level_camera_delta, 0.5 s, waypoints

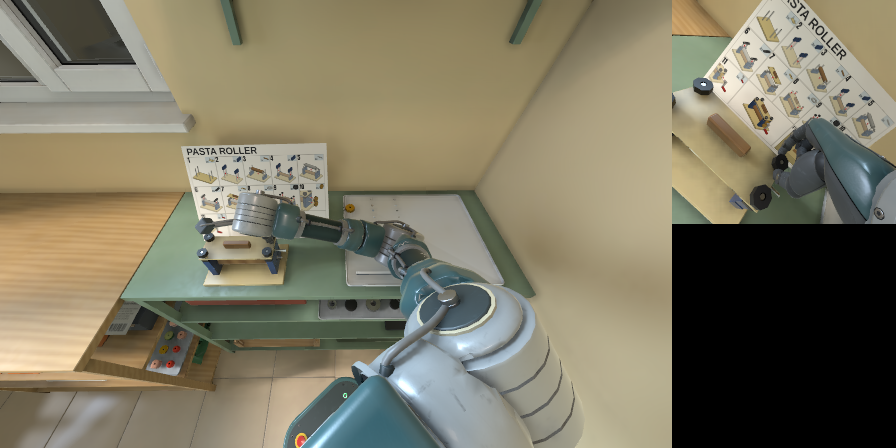R -184 498 374, 0 100 1, -22 -1 97, 9, tips 13 30 124, 19 64 125, 6 45 63, -10 43 56, -22 42 51. Base. Head -39 50. Camera 619, 0 77 64, 100 0 0

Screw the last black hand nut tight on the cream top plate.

R499500500500500500512t502491500i497509500m500499507r500500504l501498505 B500500500
